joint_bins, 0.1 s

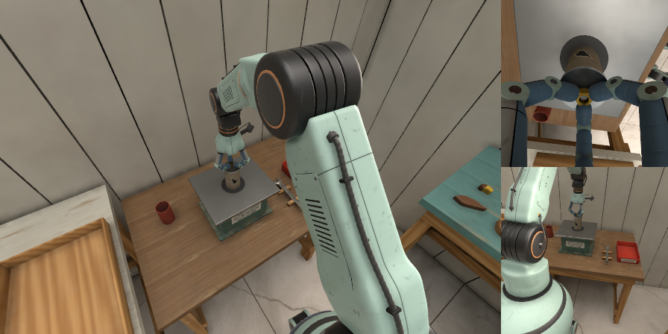R joints 4 31 86 1 55 -169, 541 -33 262, 0 1 -100, -97 26 0, 13, tips 0 -15 132, 12 7 132, -12 6 132. Torso joints 271. Base. Camera 43 171 820, 60 -34 -73, -49 -87 0

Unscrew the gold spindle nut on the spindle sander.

128 128 128 128 128 139 22 128 126 128 130 129 129 126 129 129 128 128 128 128
